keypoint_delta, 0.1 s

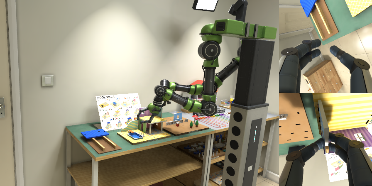R 183 481 1891, -36 88 31, -80 -12 -59, 0, tips 0 -9 144, 12 8 146, -12 8 146. L 32 474 1515, -73 68 -1, 67 72 -15, 18, tips 0 18 145, 12 -17 147, -12 -17 147. Base. Camera 680, 1 19 98, 100 -5 0

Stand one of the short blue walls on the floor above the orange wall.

R503500500t500521489i500480490m500482491 L500500500498497500504503499t500500500i500500500m500500500 B500500500
